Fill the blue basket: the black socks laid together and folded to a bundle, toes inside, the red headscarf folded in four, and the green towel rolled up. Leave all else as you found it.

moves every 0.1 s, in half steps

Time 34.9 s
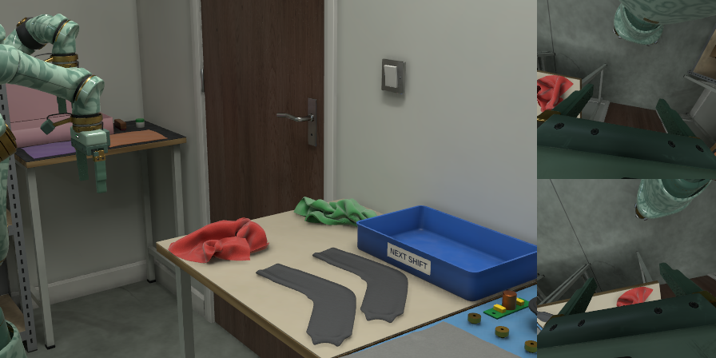C516 R397620651500600499448501585110e352542600 L367596730500600500447500585110e329547791

hold
B500499500
B502495500
B504489500
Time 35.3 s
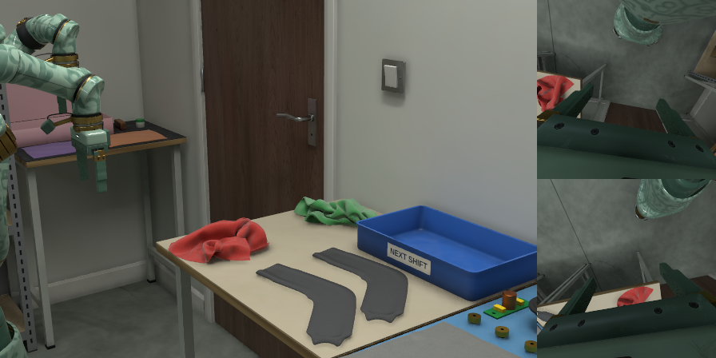C516 R397620650500600499448501585110e353542600 L368596729500600500447501585110e329547790

B506482500
L501500497 B507477500
R501500497 B509472501
B511466501
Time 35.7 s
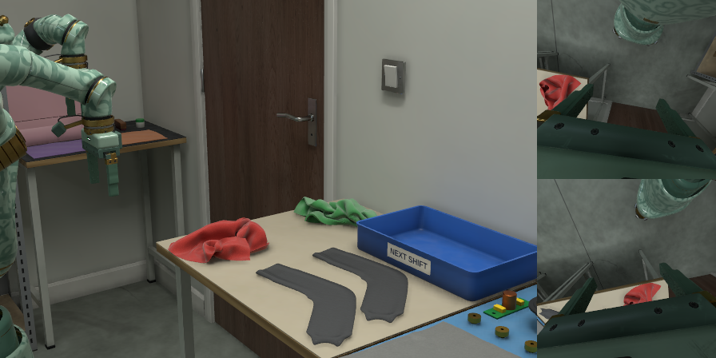C516 R406620643500600499448501585110e360542594 L376596723500600500447500585110e337547784

B513461501
B515456500
B516451500
B517447501
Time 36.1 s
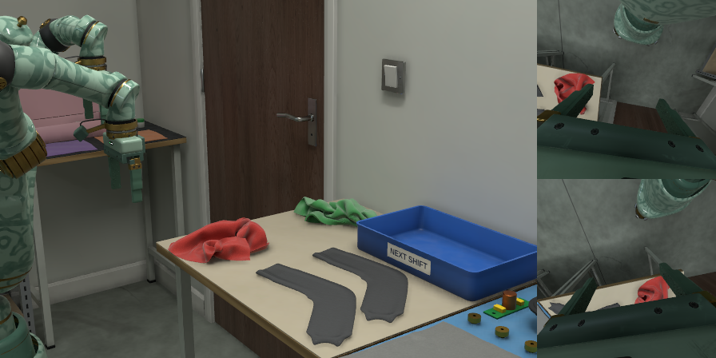C516 R421620631500600499447501585110e375542582 L392596710500600500447500584110e351547772

B519443501
B520440501
L502500499 B521437501
B522434501
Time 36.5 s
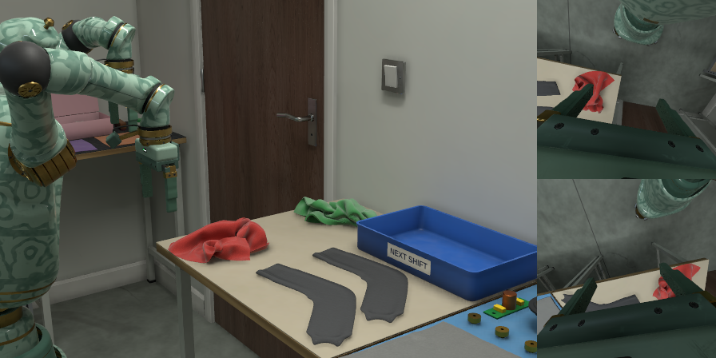C516 R442620614500600499447501585110e395542565 L412596693500600500446500584110e371547756

B523431501
B523429501
B524428501
B524428501
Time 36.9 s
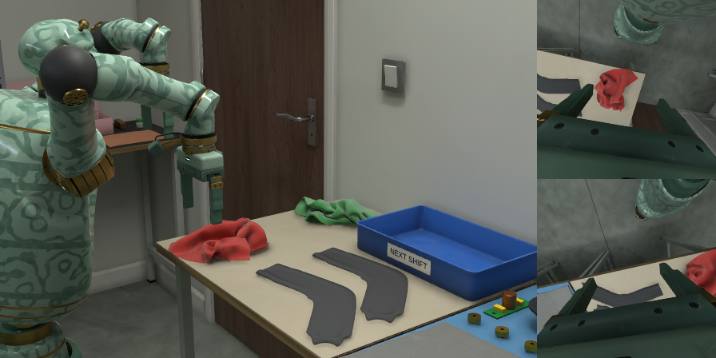C516 R466620594500600499447501585110e419542546 L436596673500600500446500584110e394547737

B524427501
B524427501
B524428500
B523429500
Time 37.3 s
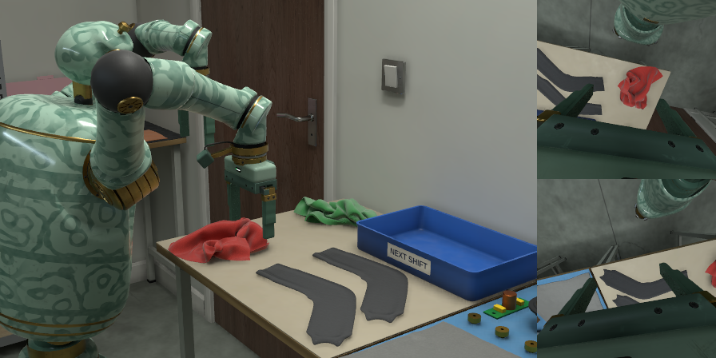C516 R491620574500600499447501585110e443542526 L461596653500600500446500584110e418547717

B523430501
B523432501
B522435501
B521438501
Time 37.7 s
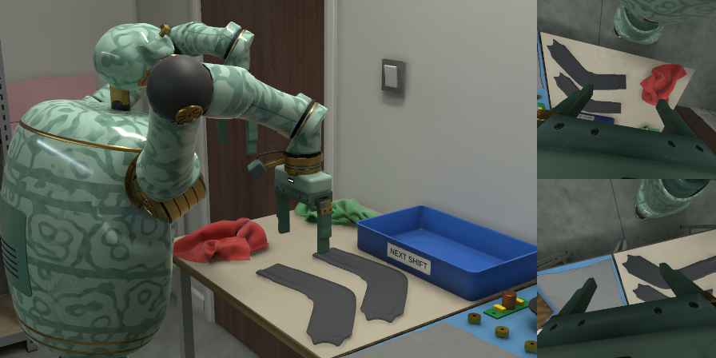C516 R514620556500600499447501585110e467542507 L483596635500600500446500584110e441547698

R496498501 B519441501
B518444501
B517448501
B516453500
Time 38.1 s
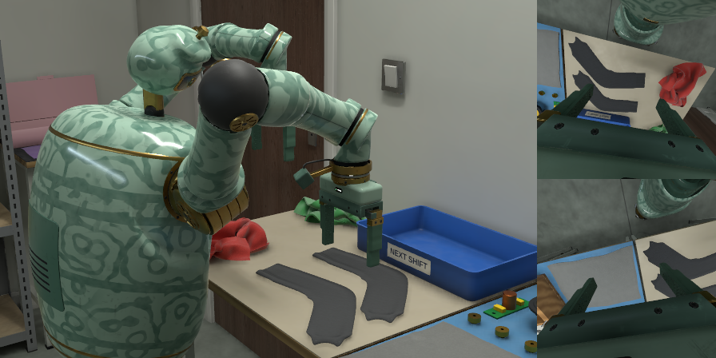C516 R532620541500600499446501584110e486542492 L502596620500600500445500584110e460547682

B514458500
B512463500
B510468501
B509473501
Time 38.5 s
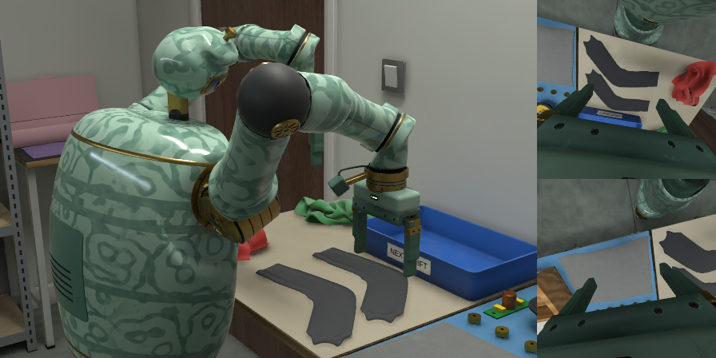C516 R544620532500600499446501584110e499542481 L514596610500600500445500584110e473547672

B507479500
B505485500
B503491500
hold
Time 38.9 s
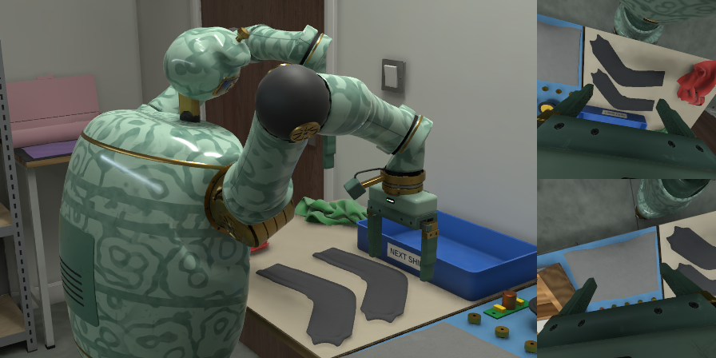C516 R549620528500600499446501584110e505542477 L518596607500600500445500584110e478547667

hold
hold
R497492499e495488504 L497492499
R497478499e491464510 L497478497e494480496
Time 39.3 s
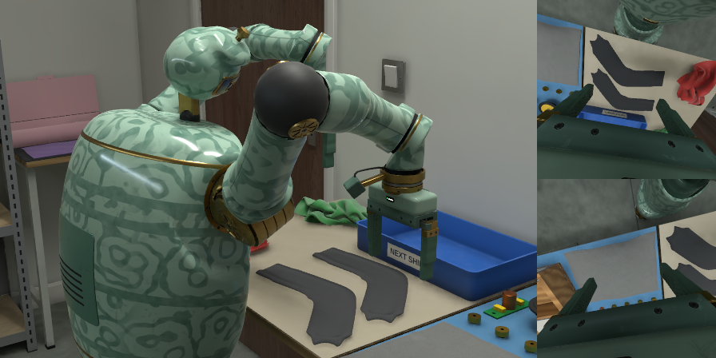C516 R549619528500600499446501584110e505541477 L518595607500600500445500584110e478546667

R497460499e490444512 L495460498e487462492
R497450499e491438510 L496448499e483450489
R497448499e492442507 L500446500e483448487
R501452502e499444504 L502452499e485452488
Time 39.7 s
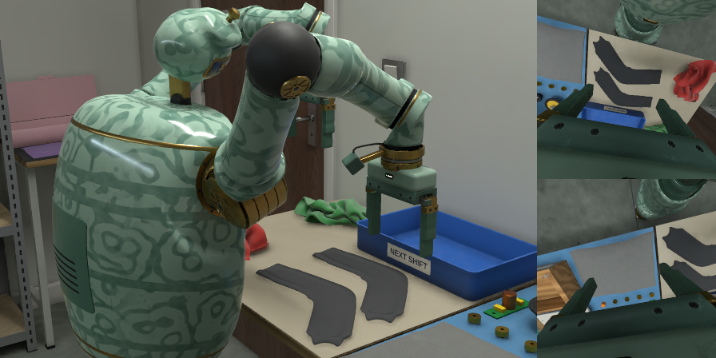C516 R548609528500600499446501584110e503529480 L518584607500600500445500584110e475537665

R503464501e508450504 L503466501e491460493
Re511468502 Le497476497
R501496502
L500500500
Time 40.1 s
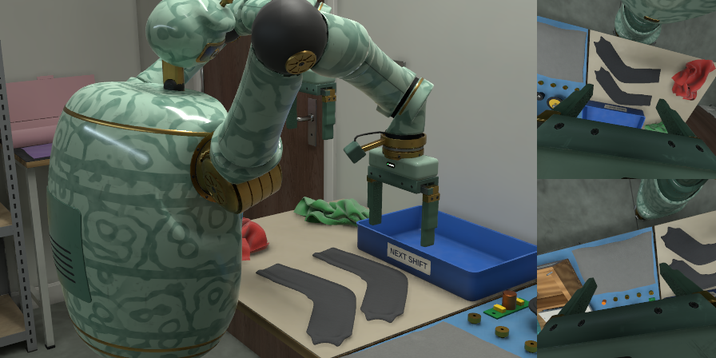C516 R549606528500600499446501584110e505522480 L518582607500600500445500584110e474531664

hold
hold
hold
L500500500
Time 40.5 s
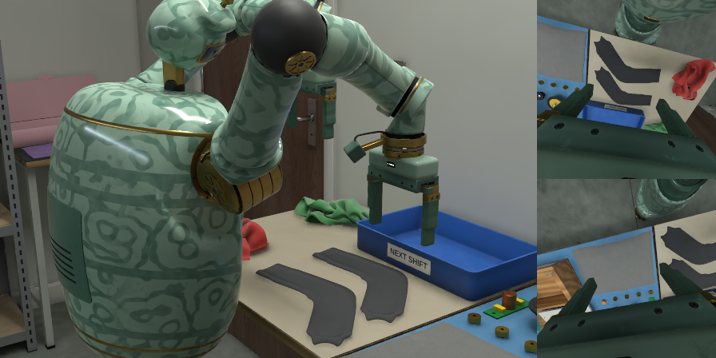C516 R549606528500600499446501584110e504522480 L518581607500600500445500584110e474531664

L504500501499502498500
L511502500498504494500
L517502500495506491500e500504506
L525504499494508489500e498502507
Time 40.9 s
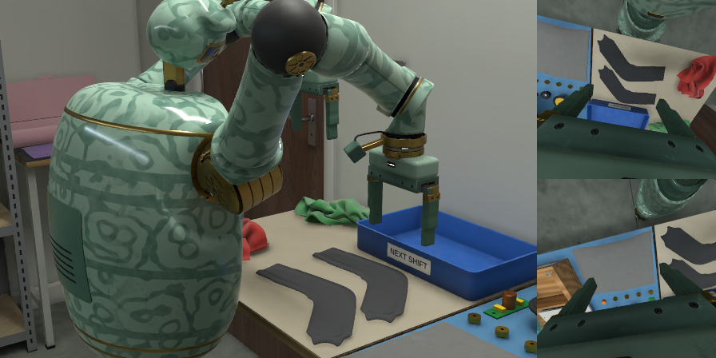C516 R549606528500600499446501584110e504522480 L521582607504600497448504585110e474532665

L532504501493510486500e497504510
L540506500493512481500e498508513
L547506502491514476500e500512517
L556504501492518471500e497512520
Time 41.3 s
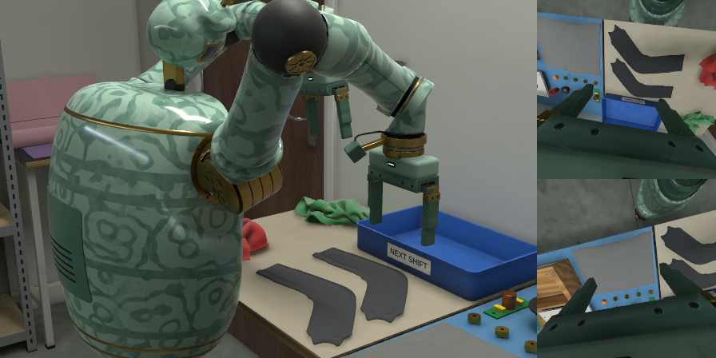C516 R549605528500600499446501584110e504522480 L530583607518598491458516589110e474534667

L561502504492524467500e497514520
L570498505493528462500e497516522
L574494505495530457500e495518527
L577488508500534451500e496518525
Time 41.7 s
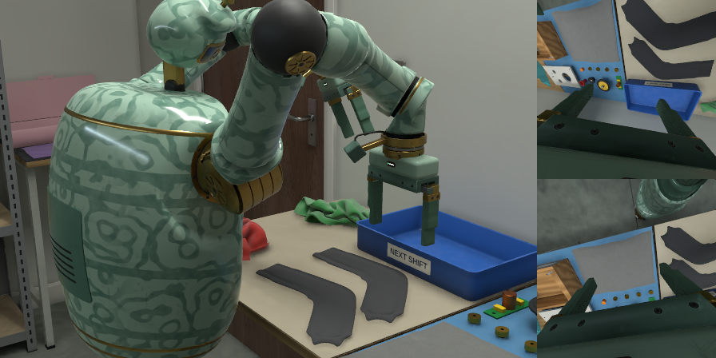C516 R549605528500600499446501584110e504522480 L545583609541589482483527595110e474537671

L579480508504538446500e495520527
L579474508507542442500e495522527
L575466507511546436500e494524530
L570462507517548430500e492528532
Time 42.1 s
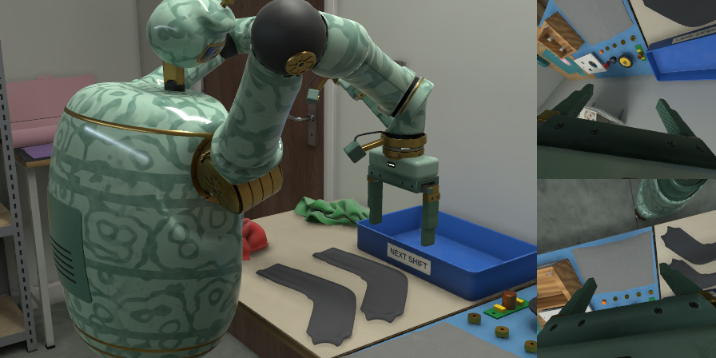C516 R549605528500600499446501584110e504522480 L561578610567568470523519595110e473542677

L561454504524552425500e490526531
L547452500532554423500e492530531
L533450497537554419500e488530532
L517452494542554415500e488532532
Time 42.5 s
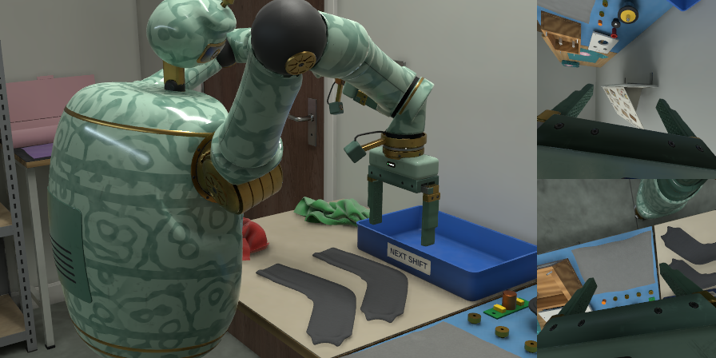C516 R549606528500600499446501584110e504522480 L570568610581536454556474578110e471547683

L500458489549554412500e491534529
L488466485555552410500e494536525
L477478483559548409500
L468490482563546409500
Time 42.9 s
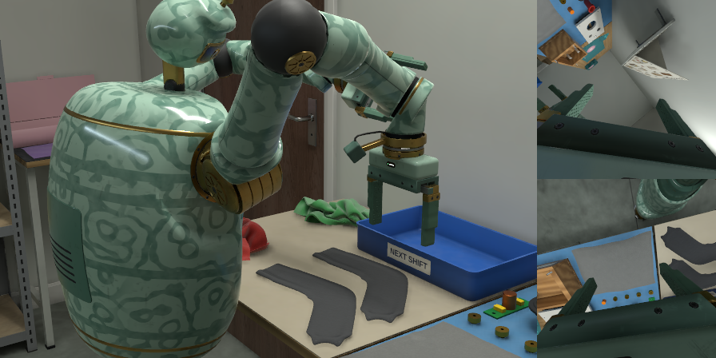C516 R549606528500600499446501584110e504522480 L567563607574509434542416535110e470554688

L464504483565544409500
L460520484568542410500
L459538487570542411500
L461554491571540413500e503530508
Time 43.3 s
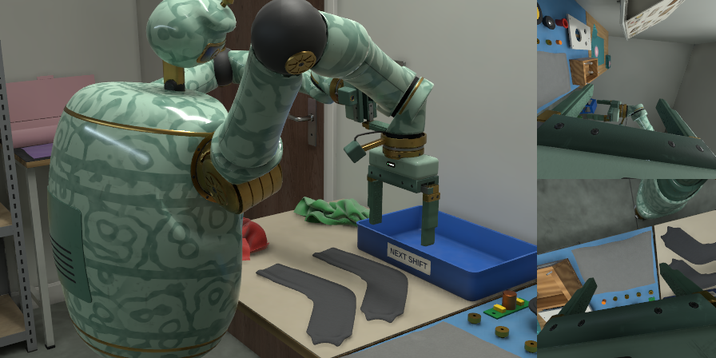C516 R549605528500600499446501584110e504522480 L559568604555506417483403482110e469559690

L461568497570540417500e505532507
L462582505571542419500e503534508
L463596515570544424500e502528506
L466604523571546430500e503526503
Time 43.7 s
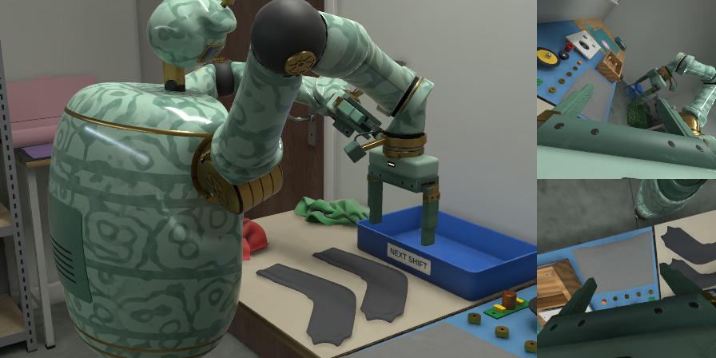C516 R549605528500600499446501584110e504522480 L551586606536525410428447456110e470566692

L467610533568548435500e503526503
L473614544568548442500e501528504
L475614556567550449500e503522501
L479612565564550454500e501520502
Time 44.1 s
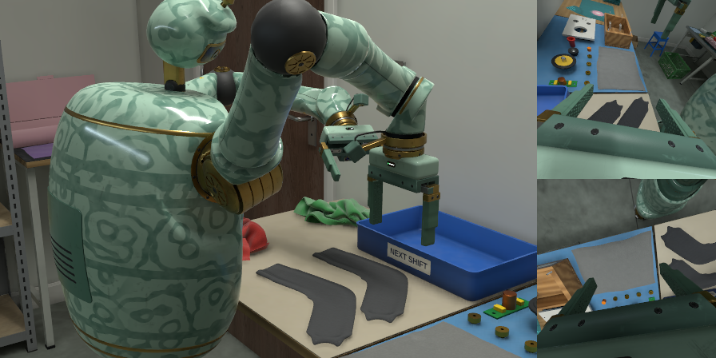C516 R549605528500600499446501584110e504522480 L546610616522555419403500474110e470572693

L479608571562550461500e501520502
L483602578560548466500e499522503
L485592584556546473500e500518500
L486584586554544479500e500516500
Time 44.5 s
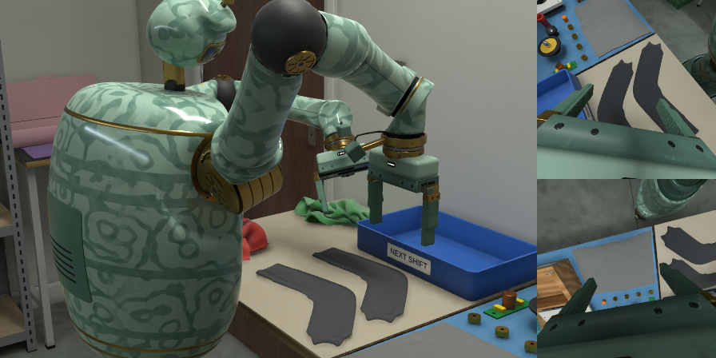C516 R549605528500600499446501584110e504522480 L542630632513580441404526514110e470577694

L486574586552542484500e500516500
L487566583548538487500e502516499
L489556582544536493500e500514500
L488548579541532496500e500514500
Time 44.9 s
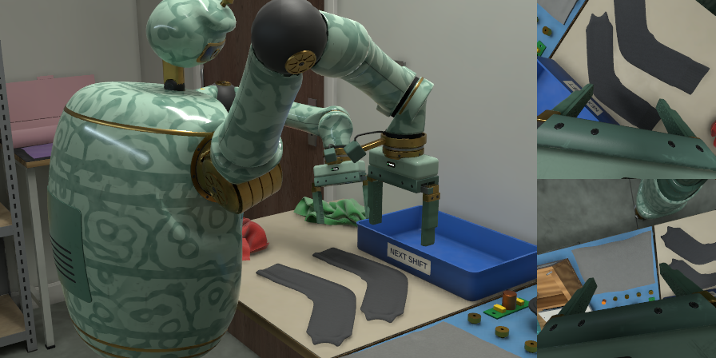C516 R549606528500600499446501584110e504522480 L539644650506594467415522548110e469581694

L490540572537530497500e500512500
L491530565533526499500e500510500
L490524557528522501500e500510500
L492520550524518502500e500508500
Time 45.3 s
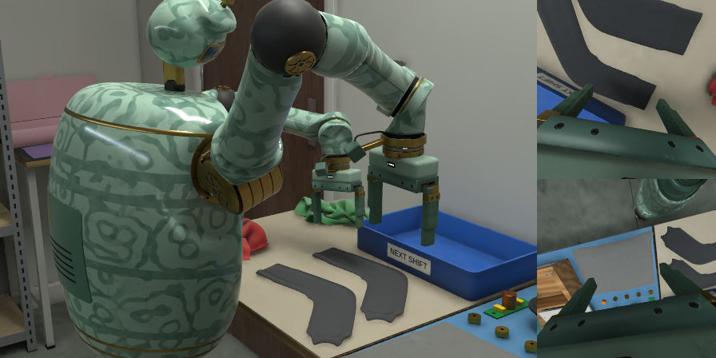C516 R549605528500600499446501584110e504522480 L537650663502599488426510566110e469583694

L494516543520516501500e500506500
L495512534518514502500e501506497
L495506527513510502500e500504500
L496504518509506501500e500502500
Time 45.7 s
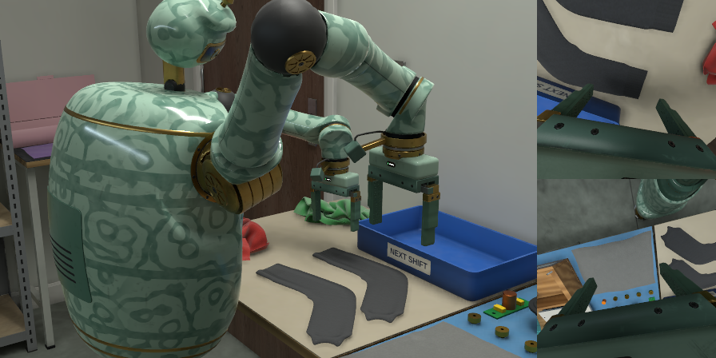C516 R549606528500600499446501584110e504522480 L535653670500600498432501573110e469585694

hold
L499500503
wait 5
L499498498
hold
hold
L500498500
R500500500
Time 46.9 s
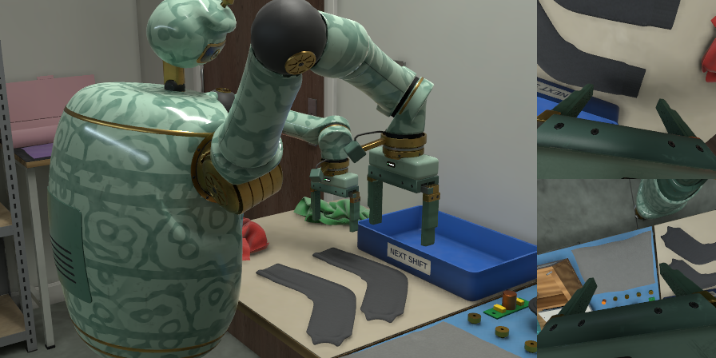C516 R549605528500600499446501584110e504522480 L535653670500600499432500573110e469585694

R502504499
R506508498502498499500
R512514498503494497500
R516518498504492494500
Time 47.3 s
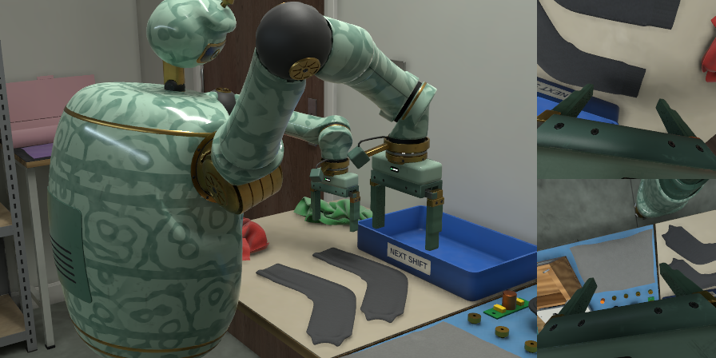C516 R551608528502600501444500583110e506524479 L535653670500600499432500573110e469585694

R520526497506492494500
R525532498508490493500
R527538499508488493500
R531542504509484490500
